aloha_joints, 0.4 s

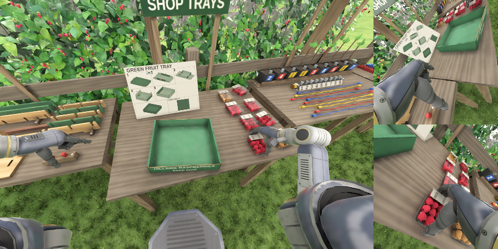R joints 91 35 -61 104 50 -84 -22, 419 -408 39, 0 0 -100, 99 13 0, 96, tips 15 -15 122, 21 111 120, 4 108 125, -12 108 121, -29 104 102. L joints 104 84 -83 100 121 -69 -54, 377 388 163, 10 -10 -99, -70 70 -14, 72, tips 15 12 123, 15 -105 124, 6 -44 75, -10 -40 67, -22 -39 60. Torso joints 521. Base. Head -6 49. Camera 110 -7 579, 66 -7 -75, -10 -100 0
[1.815, 1.474, -1.446, 1.748, 2.110, -1.206, -0.938, 0.75, 0.015, 0.012, 0.123, 0.015, -0.105, 0.124, 0.006, -0.044, 0.075, -0.010, -0.040, 0.067, -0.022, -0.039, 0.060, 1.596, 0.612, -1.068, 1.824, 0.864, -1.463, -0.381, 1.00, 0.015, -0.015, 0.122, 0.021, 0.111, 0.120, 0.004, 0.108, 0.125, -0.012, 0.108, 0.121, -0.029, 0.104, 0.102, 0.521, 0.000, 0.000, 0.000, -0.099, 0.849]

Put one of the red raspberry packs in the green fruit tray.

[1.815, 1.473, -1.446, 1.748, 2.110, -1.206, -0.939, 0.75, 0.015, 0.012, 0.123, 0.015, -0.105, 0.124, 0.006, -0.044, 0.075, -0.010, -0.041, 0.066, -0.021, -0.039, 0.059, 1.495, 0.805, -0.959, 1.920, 1.028, -1.612, -0.227, 0.98, 0.012, -0.007, 0.124, 0.021, 0.110, 0.121, 0.005, 0.101, 0.126, -0.011, 0.105, 0.122, -0.028, 0.104, 0.103, 0.521, 0.000, 0.000, 0.000, -0.101, 0.848]
